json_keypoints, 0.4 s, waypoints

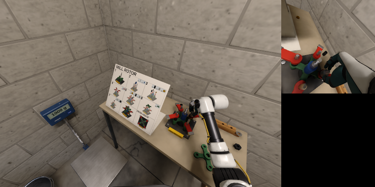R 537 -370 125, -1 1 -100, 100 -2 -1, 21, tips 15 27 125, 24 62 126, 7 65 125, -10 42 59, -21 41 54. Base. Camera 78 -8 696, 76 -3 -65, -4 -100 0
{"arm": {"points": [538.1, -370.9, 245.0, 516.5, -369.7, 125.2, 557.5, -370.7, 124.8], "thumb": [14.7, 27.4, 124.7], "index": [23.8, 62.2, 125.5], "middle": [6.8, 64.6, 125.4], "ring": [-10.1, 41.9, 59.1], "little": [-21.3, 40.9, 53.6]}, "base": [0.0, 0.0, 0.000]}

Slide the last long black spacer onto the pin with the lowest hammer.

{"arm": {"points": [580.1, -354.0, 277.9, 545.1, -352.5, 158.3, 612.7, -354.1, 157.6], "thumb": [14.7, 14.4, 124.7], "index": [23.8, 77.2, 125.5], "middle": [6.8, 77.5, 125.5], "ring": [-10.0, 42.2, 63.6], "little": [-21.4, 39.7, 55.7]}, "base": [-0.1, 0.1, -0.001]}
